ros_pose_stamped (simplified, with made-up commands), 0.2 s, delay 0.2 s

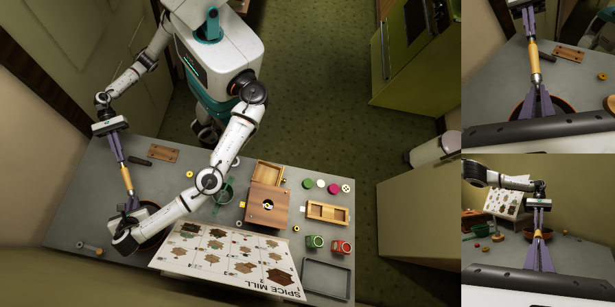R 541 59 955, 23 95 -22, 96 -25 -10, 5. L 580 223 913, -16 -65 -74, -97 23 0, 11. Base. Camera 408 559 1866, -25 -28 -93, -82 57 5
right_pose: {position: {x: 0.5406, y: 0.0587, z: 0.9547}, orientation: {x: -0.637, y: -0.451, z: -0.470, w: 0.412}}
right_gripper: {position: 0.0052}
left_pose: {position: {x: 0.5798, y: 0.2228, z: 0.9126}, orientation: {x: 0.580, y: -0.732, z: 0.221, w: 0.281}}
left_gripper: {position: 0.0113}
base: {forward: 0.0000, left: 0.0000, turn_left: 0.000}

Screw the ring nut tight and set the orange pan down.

right_pose: {position: {x: 0.5397, y: 0.0587, z: 0.9553}, orientation: {x: -0.699, y: -0.347, z: -0.401, w: 0.481}}
right_gripper: {position: 0.0000}
left_pose: {position: {x: 0.5792, y: 0.2228, z: 0.9151}, orientation: {x: 0.579, y: -0.731, z: 0.224, w: 0.284}}
left_gripper: {position: 0.0002}
base: {forward: -0.0001, left: 0.0001, turn_left: 0.000}
